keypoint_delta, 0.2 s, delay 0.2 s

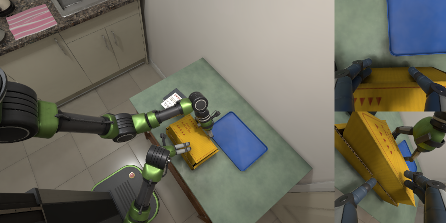R 78 849 208, 70 62 35, 68 -73 -4, 59, tips 0 -39 146, 12 37 147, -12 38 147. L 207 904 325, 15 99 8, 46 0 -89, 80, tips 0 49 146, 12 -48 147, -12 -48 147. Base. Camera 1830, 1 90 43, 100 -1 0

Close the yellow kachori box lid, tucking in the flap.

R495509516483514490496514498t500498500i500501500m500501500 L499500499502501497499500505t500501500i500499500m500501500 B500500500
